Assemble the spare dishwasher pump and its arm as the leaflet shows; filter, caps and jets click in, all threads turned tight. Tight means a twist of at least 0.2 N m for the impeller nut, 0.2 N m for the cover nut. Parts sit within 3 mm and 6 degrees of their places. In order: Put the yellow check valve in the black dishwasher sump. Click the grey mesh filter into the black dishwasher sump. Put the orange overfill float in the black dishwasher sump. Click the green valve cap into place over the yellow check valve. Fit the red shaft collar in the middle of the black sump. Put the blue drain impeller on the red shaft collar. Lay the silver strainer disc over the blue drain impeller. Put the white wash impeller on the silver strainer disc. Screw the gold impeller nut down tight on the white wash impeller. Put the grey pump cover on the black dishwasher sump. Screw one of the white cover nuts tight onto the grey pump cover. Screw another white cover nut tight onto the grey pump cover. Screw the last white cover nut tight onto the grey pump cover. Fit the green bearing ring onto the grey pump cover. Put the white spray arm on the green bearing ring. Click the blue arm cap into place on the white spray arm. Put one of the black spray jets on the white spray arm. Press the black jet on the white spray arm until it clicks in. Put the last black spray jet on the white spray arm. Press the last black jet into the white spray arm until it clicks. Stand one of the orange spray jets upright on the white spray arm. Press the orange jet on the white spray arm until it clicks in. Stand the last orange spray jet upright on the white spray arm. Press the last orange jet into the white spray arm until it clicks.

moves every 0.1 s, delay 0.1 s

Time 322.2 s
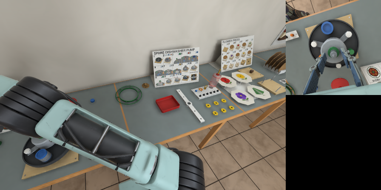C545 R376631325500600500405500469051e451540285

R537473513
R545485517
R549494519
R548500518
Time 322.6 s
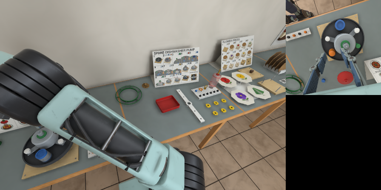C545 R391619330499600500405499469051e462526284

R548504518
R550506518
R549507518
R548507518
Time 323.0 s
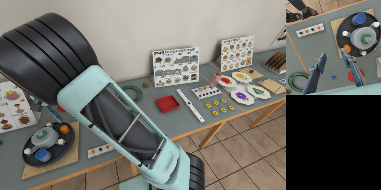C545 R412620338500600500405500469051e473516285

R549508518
R550508518
R549508518
R549508518500500499503
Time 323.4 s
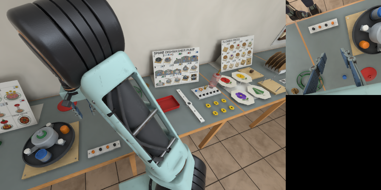C545 R434624345500600500405500469051e483510287

R549507519e515494504
R548507518
R549508518
R548508518
